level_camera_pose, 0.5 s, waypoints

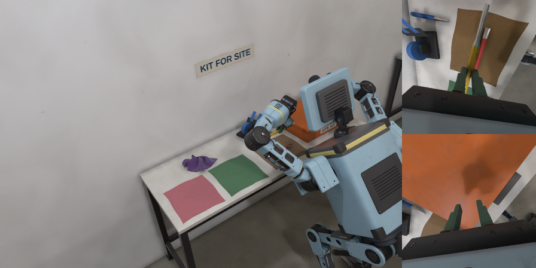R 551 1056 1651, 2 99 14, 96 1 -27, 34. L 312 1046 1480, -15 95 26, 47 30 -83, 14. Base. Camera 1213, -7 56 82, 99 13 0
R638764663502599514596501473034 L578762620485595526547530417014 B500500500

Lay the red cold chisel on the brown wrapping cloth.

L578761620485595526548530417000 B504469500
